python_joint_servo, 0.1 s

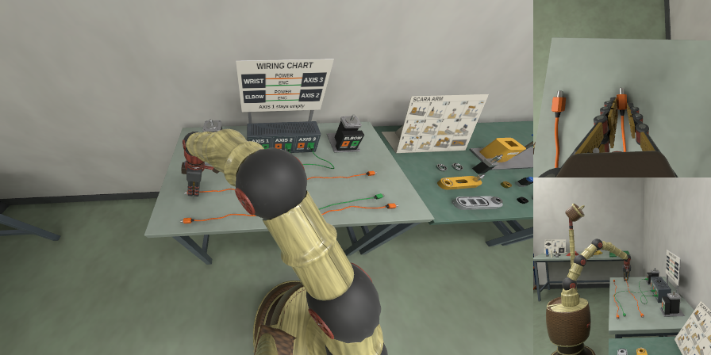R joints -55 31 12 78 21 50 -70, 381 643 32, -13 30 -95, 92 39 0, 19. Torso joints 39. Camera 47 218 701, 58 15 -80, 26 -96 0
arm.servo_j([-0.965, 0.538, 0.217, 1.357, 0.370, 0.877, -1.223])
arm.gripper.move(0.019)
torso.move(0.039)

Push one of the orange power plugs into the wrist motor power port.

arm.servo_j([-0.964, 0.513, 0.211, 1.369, 0.353, 0.877, -1.159])
arm.gripper.move(0.000)
